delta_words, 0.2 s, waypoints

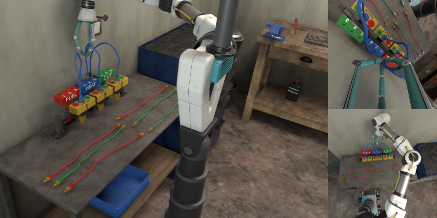R -317 607 1417, -3 97 -24, -25 -24 -94, 4, tips 0 -6 201, 6 4 201, -10 4 201. Base. Camera 929, 4 53 85, 100 -8 0

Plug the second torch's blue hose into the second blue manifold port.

R left 5 down 2 near 3 cw 1 tipleft 1 open 27t500524490i472483485m530484485 B500500500
